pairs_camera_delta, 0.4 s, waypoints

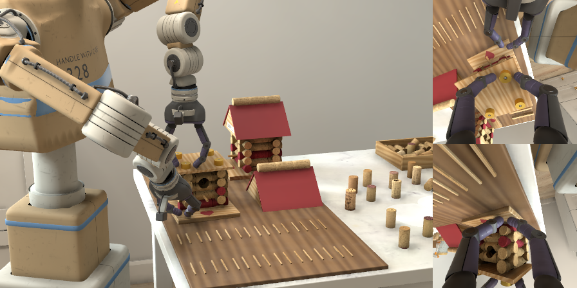R -76 155 1649, 21 54 82, -95 -7 29, 5, tips 0 -10 146, 0 12 146. L -70 41 1665, 1 96 29, -100 -2 10, 31, tips 0 24 146, 0 -23 146. Base. Camera 658, -1 -96 -29

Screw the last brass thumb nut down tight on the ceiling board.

R: position x=-1 y=+6 z=+1 rotation rx=-0.5 ry=-0.2 rz=+0.5 grip=+3 thumb thumb_x=+0 thumb_y=-4 thumb_z=+1 index index_x=+0 index_y=-2 index_z=+0 | L: position x=+0 y=-1 z=+0 rotation rx=+0.0 ry=-0.5 rz=-0.2 grip=-13 thumb thumb_x=+0 thumb_y=-9 thumb_z=+1 index index_x=+0 index_y=+7 index_z=+1 | base forward=+0 left=+0 turn_left=+0.0
